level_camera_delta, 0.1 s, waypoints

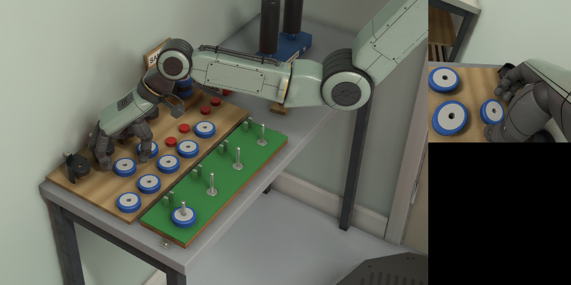R -196 1026 1165, 0 100 0, -98 0 -18, 57, tips 19 18 148, 31 94 150, 9 94 150, -13 48 79. Base. Camera 1071, 0 64 77, 100 0 0

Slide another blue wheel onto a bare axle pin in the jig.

R501511499500500500499t500500500i500500500m500499500r500500500 B500500500
